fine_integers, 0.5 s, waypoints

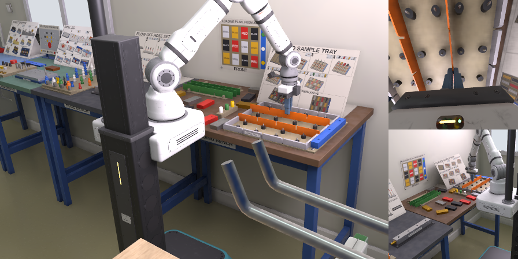R 487 -303 52, 0 0 -100, 100 -3 0, 3. Base. Camera -989 -978 673, 71 58 -40, 61 -79 -6
48750,-30310,5219,22540,21868,-68,262,0,0,0

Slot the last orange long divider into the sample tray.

48748,-30298,3632,22521,21881,-47,0,-15,0,1
